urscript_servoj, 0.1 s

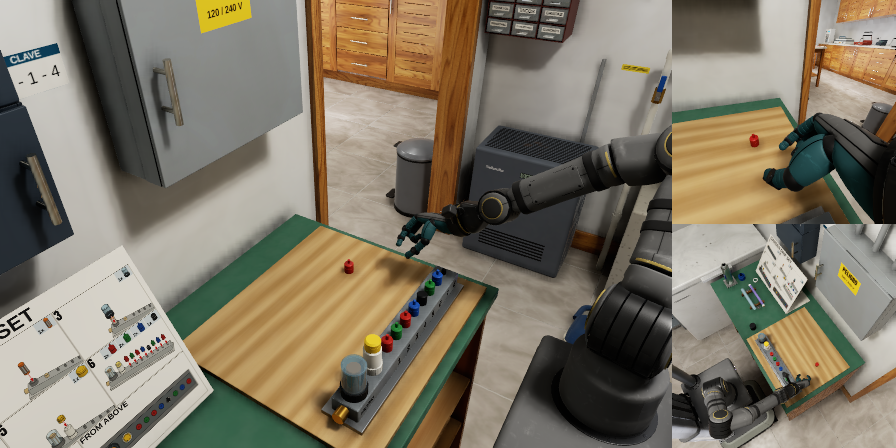R joints 101 43 71 127 -31 -1 35, 480 -148 928, 41 55 -73, 78 -62 -4, 19, tips 13 17 104, 12 62 105, 5 37 62. Torso joints 531. Base. Camera 113 639 1579, 47 -68 -57, -83 -55 -2
servoj([1.7571, 0.7544, 1.2376, 2.2099, -0.5349, -0.0137, 0.6133])
rq_move(193)
set_thumb([0.013, 0.017, 0.104])
set_index([0.012, 0.062, 0.105])
set_middle([0.005, 0.037, 0.062])
set_torso([0.531])
set_base([0.000, 0.000, 0.0000])

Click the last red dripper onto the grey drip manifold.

servoj([1.4283, 0.7616, 0.9866, 2.0583, -0.4623, -0.1147, 0.6427])
rq_move(194)
set_thumb([0.012, 0.017, 0.104])
set_base([0.000, 0.000, 0.0004])
